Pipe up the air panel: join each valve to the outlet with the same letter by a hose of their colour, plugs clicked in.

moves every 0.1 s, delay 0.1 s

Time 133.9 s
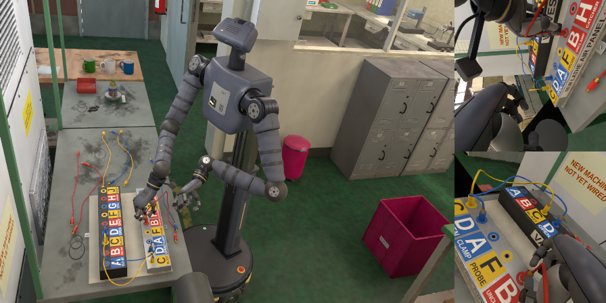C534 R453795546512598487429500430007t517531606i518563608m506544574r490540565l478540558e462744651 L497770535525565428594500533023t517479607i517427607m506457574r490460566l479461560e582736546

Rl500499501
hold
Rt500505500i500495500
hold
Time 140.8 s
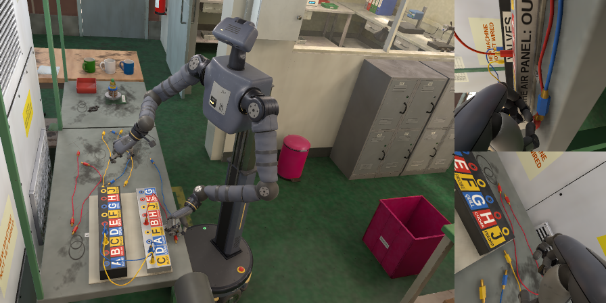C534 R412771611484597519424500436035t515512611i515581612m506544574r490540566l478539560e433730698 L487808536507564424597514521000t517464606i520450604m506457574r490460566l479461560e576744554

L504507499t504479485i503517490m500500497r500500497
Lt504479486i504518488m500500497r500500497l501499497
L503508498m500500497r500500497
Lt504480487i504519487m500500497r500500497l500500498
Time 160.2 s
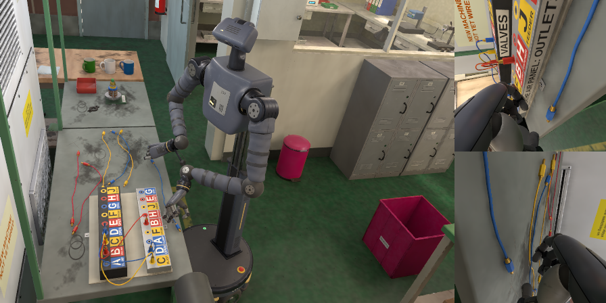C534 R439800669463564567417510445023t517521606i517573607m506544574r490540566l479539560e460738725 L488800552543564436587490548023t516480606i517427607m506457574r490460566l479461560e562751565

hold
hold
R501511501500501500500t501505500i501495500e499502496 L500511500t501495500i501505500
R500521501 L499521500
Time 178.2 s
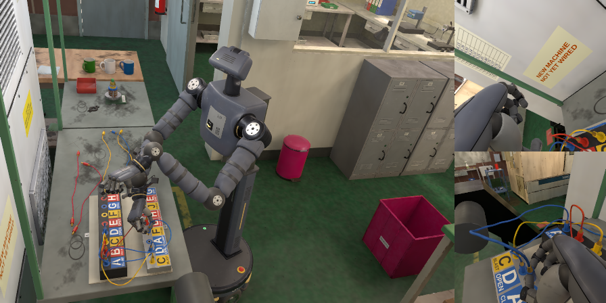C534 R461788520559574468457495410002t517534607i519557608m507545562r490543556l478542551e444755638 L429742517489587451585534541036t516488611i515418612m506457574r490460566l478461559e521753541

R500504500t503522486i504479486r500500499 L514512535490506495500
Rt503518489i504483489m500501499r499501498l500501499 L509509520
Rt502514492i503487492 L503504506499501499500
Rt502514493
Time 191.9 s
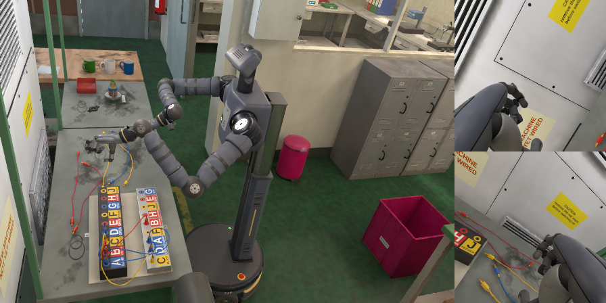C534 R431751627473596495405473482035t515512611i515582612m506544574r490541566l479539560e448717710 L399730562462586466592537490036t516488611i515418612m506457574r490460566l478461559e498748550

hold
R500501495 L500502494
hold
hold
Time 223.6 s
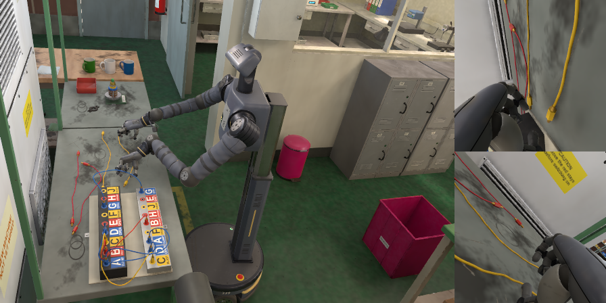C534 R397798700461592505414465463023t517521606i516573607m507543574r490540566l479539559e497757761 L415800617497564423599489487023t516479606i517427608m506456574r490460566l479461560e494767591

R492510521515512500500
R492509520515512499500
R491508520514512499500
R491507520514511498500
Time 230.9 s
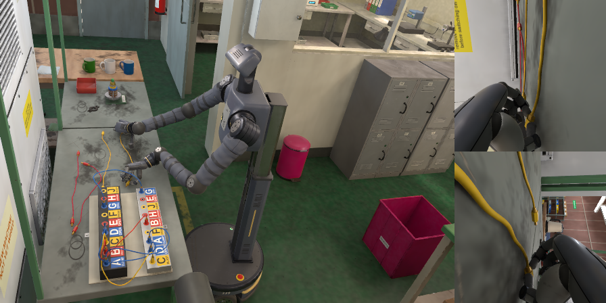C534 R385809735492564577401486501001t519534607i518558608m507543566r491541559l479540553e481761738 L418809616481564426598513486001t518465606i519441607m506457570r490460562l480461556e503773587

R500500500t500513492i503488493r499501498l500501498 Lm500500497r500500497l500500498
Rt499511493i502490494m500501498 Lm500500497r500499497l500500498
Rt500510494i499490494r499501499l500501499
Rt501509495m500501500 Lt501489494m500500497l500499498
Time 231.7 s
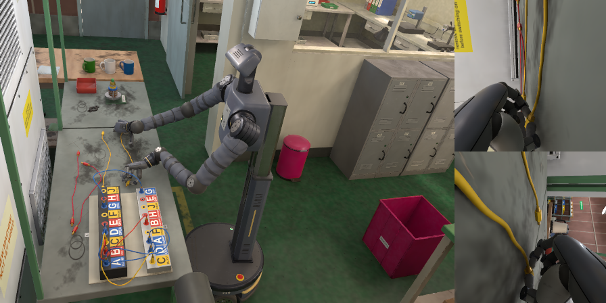C534 R385809736498564577400496501002t518534606i522558608m507544563r490542556l478542551e479760736 L418809616481564426598514486002t518465606i518441608m506456563r490459557l479459552e503773587

R500503499499500490500t500495501i502504500
R501505499t500494501i500507500m500500503r500500502l501500502
Rt500497500i496509501m500500506r500499506l501499503
Ri495509501m500500506r500499505l501498506
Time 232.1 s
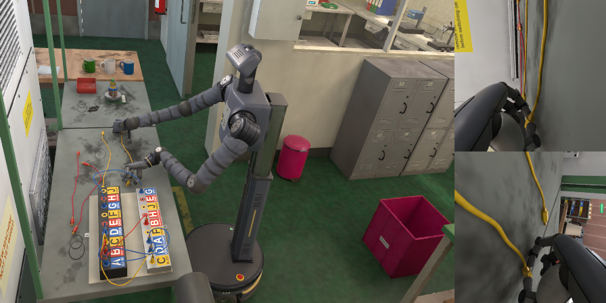C534 R385809736507564576400510501009t518528607i523561606m507543565r490541557l478541552e476758734 L418809616481564426598514486002t518465606i518441608m506455563r490458556l478458551e503773587

Ri495507501m500500506
R500502500i495503501m500500505r500501504
Ri496501501l500500502
Rr500501503
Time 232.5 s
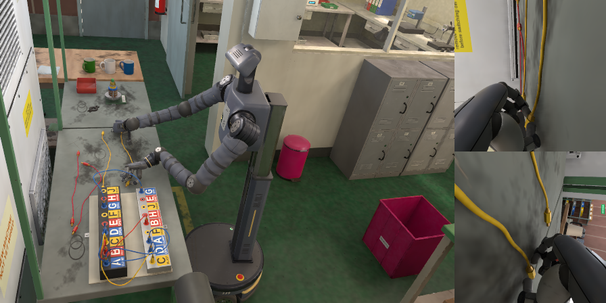C534 R385810735507564576401510501013t518528607i517569608m507543572r490540562l479539557e476758734 L418809616481564426598513486002t518465606i518441608m506455563r490458556l478458551e503773587

Rt500502500r500499502l500500502
R500502500t500505500i500495500
R500504500t500504500i501494500
R501505500
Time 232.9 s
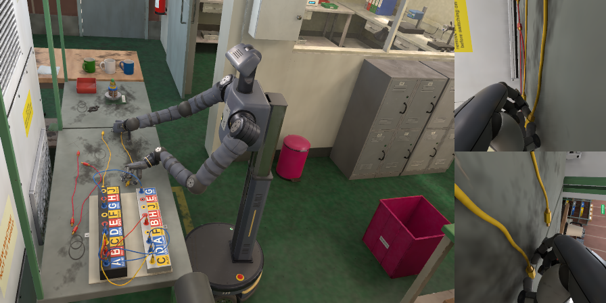C534 R385810735507564577401510501010t518530606i517568608m507543574r490540566l478539559e475758734 L418809616481564426598514486002t518465606i518441608m506455563r490458556l478458551e503773587

Ri501494500
Ri501494500
Rt500501500i501494500
R503505501500500504500t500502500i501494500
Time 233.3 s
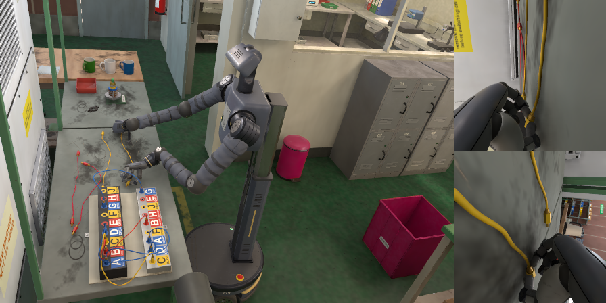C534 R384810735507564577400509501005t518532607i518563608m507543574r490540566l478539559e475758733 L418809616481564426598514486002t518465606i518441608m506455563r490458556l478458551e503773587

R504505500501500510500t500503500i501494500
R506504500501500514500t500500499i500498499
R507504501501500515500t501509494i502489493m500500498r500501498l501500499
R505501501501500511500t503518489i504481487m500500497r500500497l501501497
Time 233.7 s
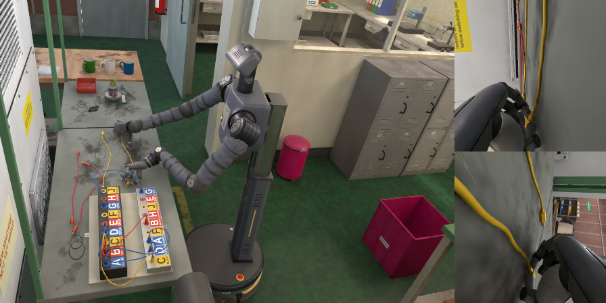C534 R385810735498564577400496501002t517534606i518560609m507543574r490540566l478539559e479761736 L418809616481564426598514486002t518465606i518441608m506455563r490458556l478458551e503773587

R502497501t504521487i505478484m500500497r500500497
R501496501m500500497r500500497l501500497
Rt502520488i504479486m500500497r500500497l501500498
Rt501517491i503483489m500500497r500500497l500500498
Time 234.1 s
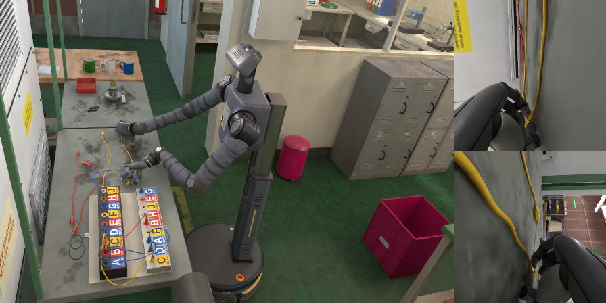C534 R386810735492564577401486501001t519535606i519559608m507543570r490540562l479540556e482762738 L418809616481564426598514486002t518465606i518441608m506455563r490458556l478458551e503773587

Rt500512494i502487492m500500497r500500497l500500498
Rt500510494i502488493m500500497l500500498
Rm500500497r500501497l500501498
Rm500500497l500501498
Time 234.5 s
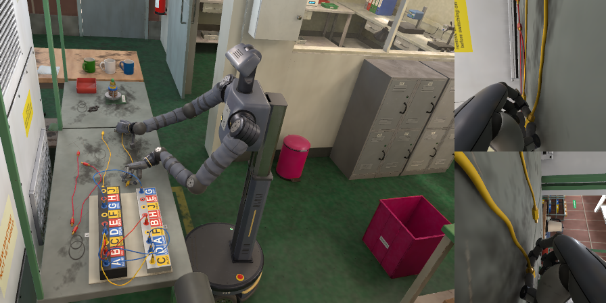C534 R386809736492564577401486501001t518535606i521558608m507543565r490540559l479540553e482762738 L418809616481564426598514486002t518465606i518441608m506455563r490458556l478458551e503773587

hold
Rt502510495m500501499r500501499l500501499
hold
hold
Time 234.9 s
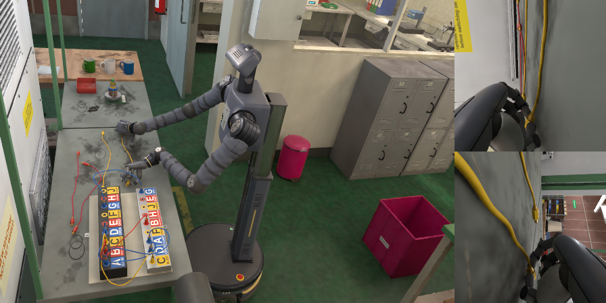C534 R386809736492564577401486501001t518535606i520558608m507544563r490541557l478541551e482762738 L418809616481564426598514486002t518465606i518441608m506455563r490458556l478458551e503773587

R500482497496499500500m500501500r499502499 L499485501502500501500e496496495
R500463493493498500500 L499468503505501501500e494494491
R501452488492497500500t502512494i501488492 L498456504507502502500e493494491
R502450482492497500500t501511495i500489493e496488513 L498452506507502504500e492494493
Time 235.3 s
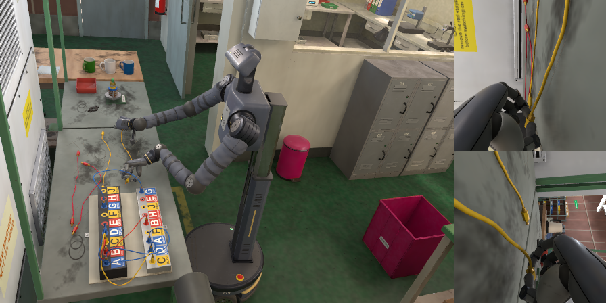C534 R386802734491567573401487500002t518535606i520558608m507545563r490543556l478542551e482760742 L417803617479566428598515486002t518465606i518441608m506455563r490458556l478458551e502772585

R502450479492497499500t501512494i499488492 L497450507506502505500
R501452477493497499500t502514492i500486490 L495449509506502506500
R501459480494497499500t502517490i503484489 L495450511506503506500
R502467483495498499500t502513493i503487492m500500499 L494452513507504505500
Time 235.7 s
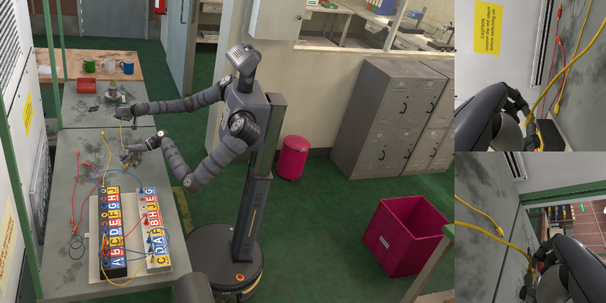C534 R387780725488576564401487497002t519534606i518558608m507545563r490543556l478542551e479756745 L416781620472571436596524485002t518465606i518441608m506455563r490458556l478458551e498769583

R501481491t501511494i502489493 L491458520509505502500e483488510
R500494497 L486466528511507499500e481486515
L483480533512509494500
L483495535512509490500
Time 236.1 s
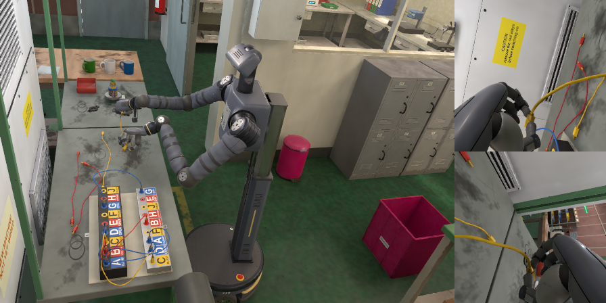C534 R388771720488579561401488495002t519534606i518558608m507545562r490543556l478542551e477754744 L410762631464579451593530480002t518465606i518441608m506455563r490458556l478458551e489762589

L484510533511509488500t501488493i503511493r500499500
L485519530510508487500t501486492i503514492e488486512
L489523522507505488500t501483490i502516490e488486505
L493521513504503491500t502481488i502518488e492491502
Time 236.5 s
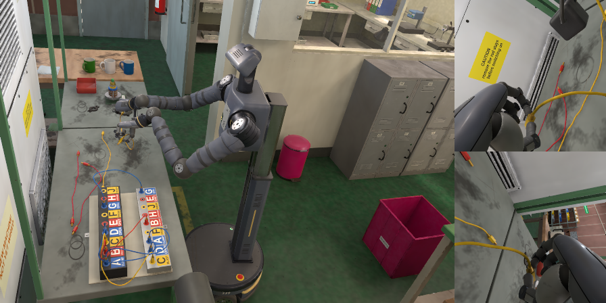C534 R388771720488579561401488495002t519534606i518558608m507545562r490543556l478542551e477754744 L403766644473591467594518473002t518465606i520441608m506455563r490457556l478458551e485758595

L497514506t503479486i504520486e496496500
Lt504477484i505522484
L501500499500500500500t503479485i504520485
Lt503483489i504517489m500500499r499499499l500499499
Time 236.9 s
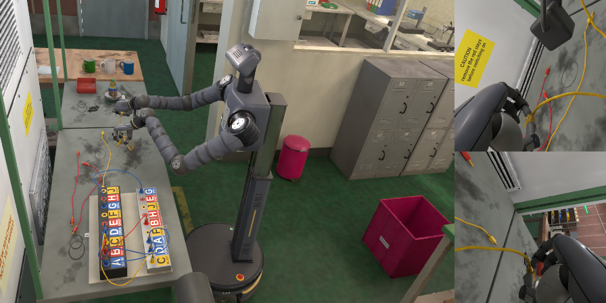C534 R388772720488578561401488495002t519534606i518558608m507545562r490543556l478542551e477754744 L401772648480594471595512471002t518465606i518441608m506455563r490457556l478458551e483756596

L500500500t502487492i503513492m500499498r499499498
Lt501490494i502510494m500500499 B500500504
B500500518
R500499499500499500500 L500499499m500500501r500500501l500500501 B500500536
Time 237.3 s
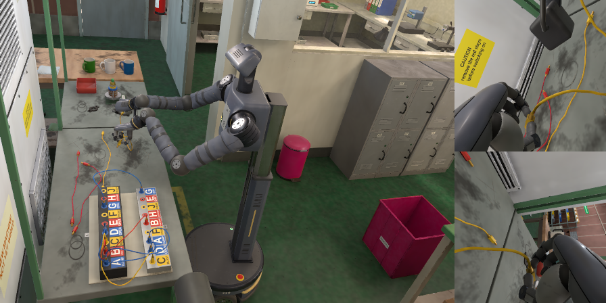C534 R387772719488579561401488495002t519534606i518558608m507545562r490543556l478542551e475754742 L401772647480594471595511471002t518465606i518441608m506454561r490456555l478457550e484756594

L500500497 B500500549
R500499496 L500500496 B500500550
B500500541
B500500522
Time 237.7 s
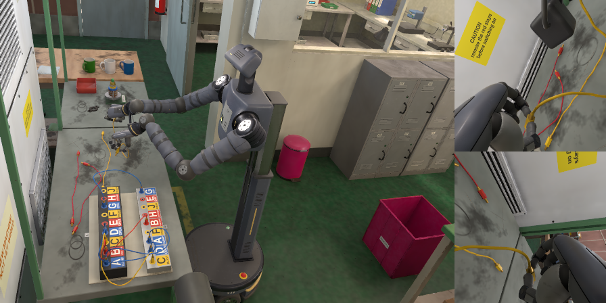C534 R381771697480579558402488482002t519534606i518558608m507545562r490543556l478542551e466754733 L404772627484594469598511483002t518465606i518441608m506454562r490456556l478457551e491756586

B505500505
R500500505t499511494 L500499504 B518500498
B533500499
R495504498 B541500500
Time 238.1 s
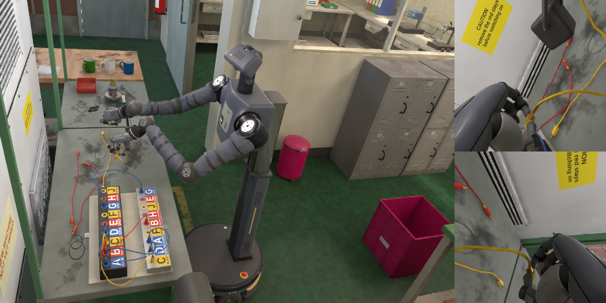C534 R377770690477578558403488478002t519534606i518558608m507545562r490543556l478542551e460754728 L403771621484593468598512487002t518465606i518441608m506454562r490456556l478457551e491756583

B538500500
B525500500
B509500503
L511494504 B500500516
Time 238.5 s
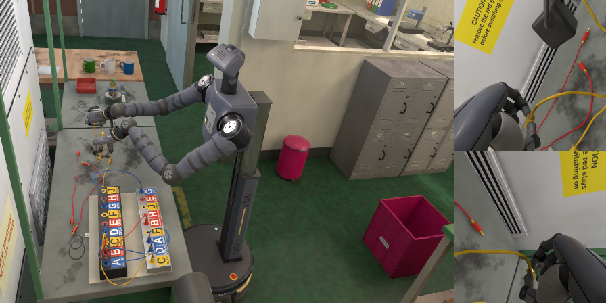C534 R359773684478579558403490478002t518534606i518558608m507545562r490543556l478542551e445754724 L385774615486594469599510487002t518465606i518441608m506454562r490456556l478457551e476756578

B498500534
R510494499 L510496499 B499500548
L501500495 B499500551
R491506494 B500500545
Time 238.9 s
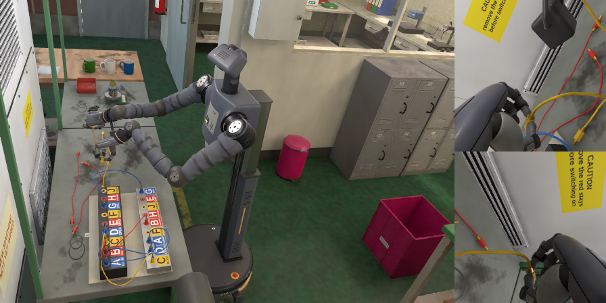C534 R362769667470579554406487467002t518534606i518558608m507545562r490543556l478542551e437754711 L395770601487593466599513498002t518465606i518441608m506454562r490456556l478457551e486756571

R490508498 B501500530
hold
R504496505t501512494 L504496505
Rt500511494
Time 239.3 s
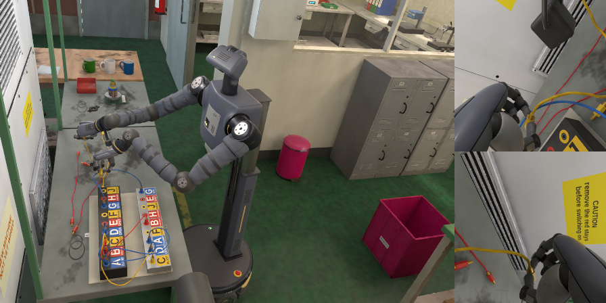C534 R357772651468578553409489460002t518534606i518558608m507545562r490543556l478542551e433754705 L395773587492594466599511506002t518465606i518441608m506454562r490456556l478457551e490756568

hold
hold
hold
hold
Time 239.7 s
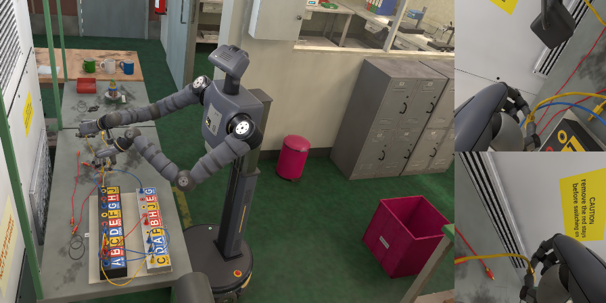C534 R358772652467579553409489461002t518534606i518558608m507545562r490543556l478542551e434754706 L396772589491594466599511505002t518465606i518441608m506454562r490456556l478457551e490756568

hold
hold
hold
hold
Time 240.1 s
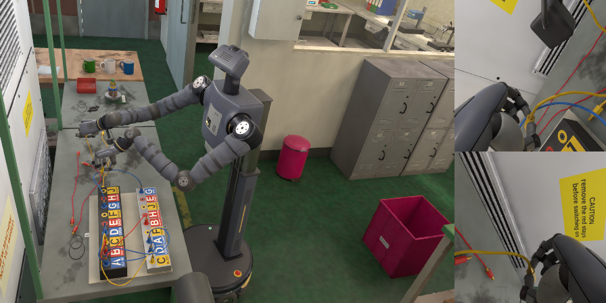C534 R358771653467579553409488461002t518534606i518558608m507545562r490543556l478542551e434754706 L396772589491594466599512505002t518465606i518441608m506454562r490456556l478457551e490756568

hold
hold
hold
hold
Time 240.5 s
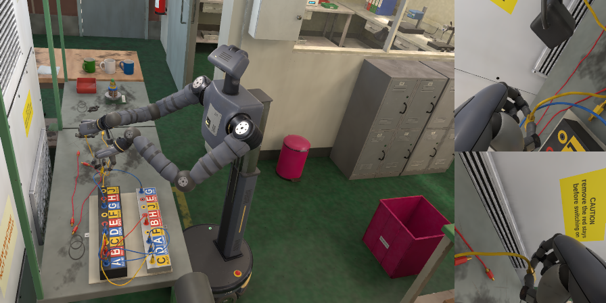C534 R358771653467579553409488461002t518534606i518558608m507545562r490543556l478542551e433754706 L396772589491594466599511505002t518465606i518441608m506454562r490456556l478457551e490756568

R505493489496498500500 L504488493503502503500
R511486478491496499500 L508474486507503505500
R517480469487495499500 L513465479510504507500
R519478465485494499500 L515461475512506508500e515493459
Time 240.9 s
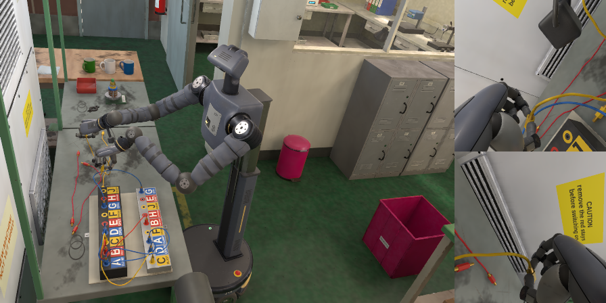C534 R360769648467582546410487459002t518534606i518558608m507545562r490543556l478542551e434754704 L397767587486595471599515503002t518465606i518441608m506454562r490456556l478457551e492756565

R519478464485494498500 L517462473513507508500e518487451
R519478463485493498500 L519465472515507506500t501487492i503513492m500501501l501501500e522492459
R518477463485493498500 L521474471516509504500t501485491i503515491
R518477464485493497500 L524482469516510503500t501482489i504517489
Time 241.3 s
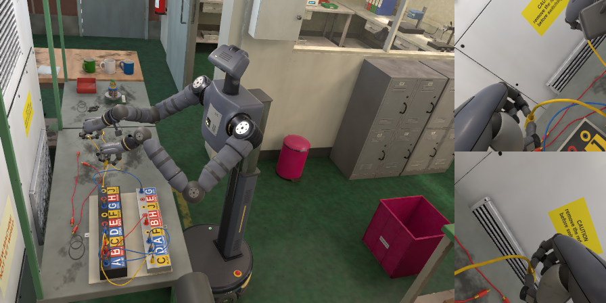C534 R371759630466592520414479453002t518534606i518558608m507545562r490543556l478542551e434756697 L406749575472596494596528497002t518465606i518441608m506455563r490457556l478458551e504754544

R519478464484492497500 L526490468516510501500t502480487i504519487
R520479463485492497500 L528496467516510499500t502478485i504521485
R519481463485492496500 L530499467516510498500t503477484i505522484
R518483463485491496500 L532500467516510498500
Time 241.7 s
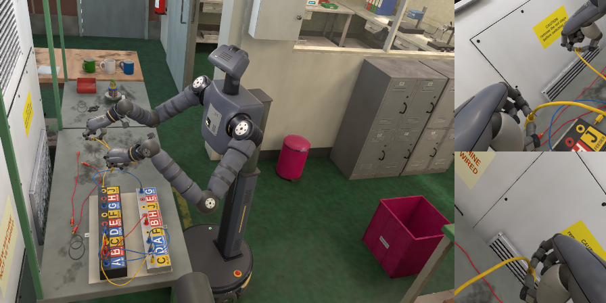C534 R379750615470595498418473450002t518534606i518558608m507545562r490543556l478542551e434757690 L417745564470594518594532491002t517465606i519441608m506455563r490457556l478458551e516755537

R518487463486491495500e502502483 L533500468516510498500
R519491463486491494500 L535501468516510497500
R519496462486491493500 L536504469515511496500
R519500461487491492500e504502486 L536509470514511495500
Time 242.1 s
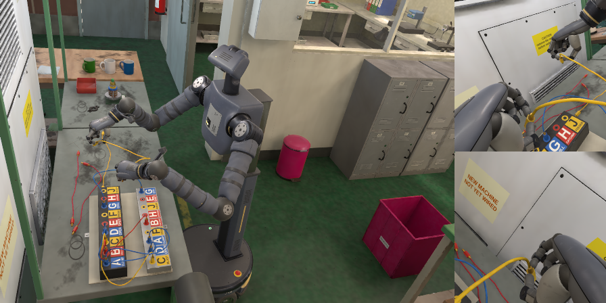C534 R388744598481595474422469445002t518534606i518558608m507545562r490543556l478542551e436758682 L432745551476587544593533485002t517465606i519441608m506455563r490457556l478458551e531756531

R519506462488491490500e500498493 L533520473512509493500
R519511463489491489500t502512494i503488493m500500501e498497498 L528531478509507491500
R518519464490492489500t502515492i503486491e501500495 L520540485506505489500
R516525466492493488500t502517491i500484489e501501496 L513545490503504489500t503479486i504520485
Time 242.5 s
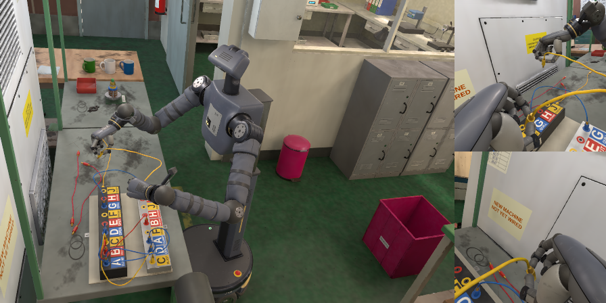C534 R399747578502589455426471439001t518535606i524557608m507545563r490543556l478542551e437758677 L449755540492578562594527478002t517465606i519441608m506455563r490457556l478458551e542757529

R516530468493493487500t503519489i498482487e499499498 L510548493501503489500t503481488i504519487m500500499
R515532470494493488500t504521487i503480485e499498497 L509549494500502489500t502485491i503515490r500500499
R514534471495494488500t504523484i504478482e499497495 L509549495500501490500
R514533472495495488500e502500490 L509547495500501490500t501488494i502512493m500499500
